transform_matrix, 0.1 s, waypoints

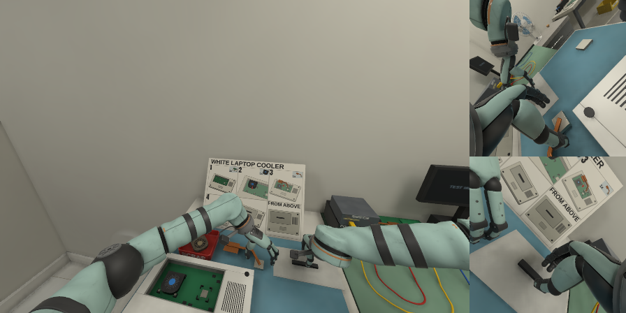R 560 -186 48, 1 0 -100, 99 -14 1, 24, tips 13 21 104, 18 58 105, 3 57 105. L 549 -37 48, 0 -1 -100, 15 99 -1, 64, tips 13 -1 105, 17 -77 105, 3 -78 106. Base. Camera 169 7 541, 93 8 -36, 8 -100 -1
right matrix: 0.136 0.991 0.015 0.560 0.991 -0.136 0.000 -0.186 0.002 0.015 -1.000 0.048; gripper: 0.024; thumb: 0.013 0.021 0.104; index: 0.018 0.058 0.105; middle: 0.003 0.057 0.105
left matrix: -0.988 0.153 0.003 0.549 0.152 0.988 -0.010 -0.037 -0.005 -0.009 -1.000 0.048; gripper: 0.064; thumb: 0.013 -0.001 0.105; index: 0.017 -0.077 0.105; middle: 0.003 -0.078 0.106
base: 0.000 0.000 0.000

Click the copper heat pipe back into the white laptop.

right matrix: 0.129 0.991 0.022 0.560 0.992 -0.129 -0.002 -0.186 0.001 0.022 -1.000 0.048; middle: 0.003 0.058 0.105
left matrix: -0.988 0.152 0.003 0.548 0.152 0.988 -0.010 -0.036 -0.004 -0.009 -1.000 0.047; gripper: 0.066; index: 0.017 -0.078 0.105
base: 0.001 0.000 -0.001
